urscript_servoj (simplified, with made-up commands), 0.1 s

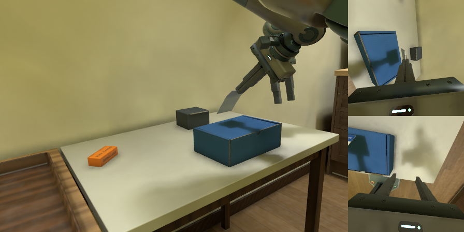R joints 105 47 -107 101 -72 91 48, 559 -291 153, -20 -1 -98, 7 -100 0, 70. L joints 115 -4 -111 119 61 -89 40, 573 -90 211, 77 4 -64, 64 4 77, 0. Torso joints 615. Base. Camera 11 477 322, 85 -47 -24, -50 -86 -6
right: servoj([1.8399, 0.8180, -1.8605, 1.7682, -1.2582, 1.5817, 0.8373])
right: rq_move(117)
left: servoj([2.0145, -0.0635, -1.9357, 2.0713, 1.0562, -1.5470, 0.7022])
left: rq_move(254)
set_torso([0.615])
set_base([0.000, 0.000, 0.0000])

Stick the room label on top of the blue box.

right: servoj([1.8401, 0.8182, -1.8606, 1.7702, -1.2586, 1.5812, 0.8390])
left: servoj([1.9948, -0.0750, -1.9468, 2.0770, 1.0473, -1.5565, 0.7253])
left: rq_move(255)
